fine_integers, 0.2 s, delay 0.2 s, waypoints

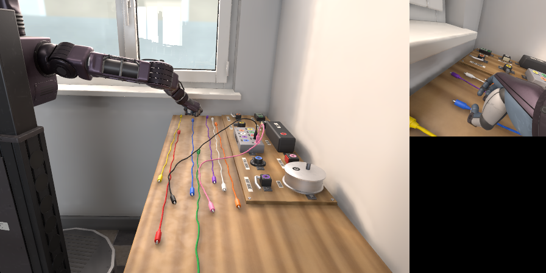R 468 -529 41, 43 7 -90, 16 -99 0, 11, tips 14 23 90, 15 56 91, 5 37 62, -8 34 55, -18 33 50. Base. Camera -790 -745 420, 93 11 -36, 14 -99 3
46828,-52852,4099,-30186,-2359,-6921,1072,1401,2312,9022,1463,5607,9134,529,3680,6197,-840,3425,5518,-1808,3292,5000,0,0,0

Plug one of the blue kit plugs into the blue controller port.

46761,-52878,3773,-30274,-2453,-6852,1091,1381,2294,9004,1425,5611,9124,529,3656,6167,-844,3431,5506,-1788,3289,4986,1,-4,3
